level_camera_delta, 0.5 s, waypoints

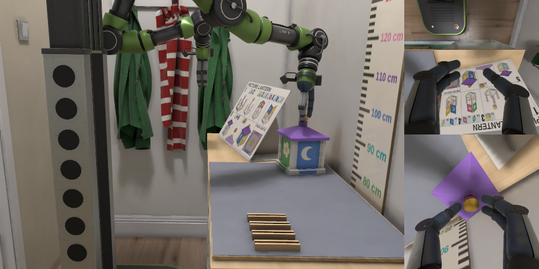R 338 194 1132, 6 99 13, 43 -14 89, 36, tips 0 -27 145, 12 26 146, -12 26 146. L 5 116 1421, 1 100 0, 10 0 99, 41, tips 0 30 145, 12 -28 147, -12 -28 146. Base. Camera 395, 0 23 97, 100 -1 0

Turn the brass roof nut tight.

R500500500499358500501t500501500i500499500m500500500 L500500500500500500499t500499500i500500500m500500500 B500500500
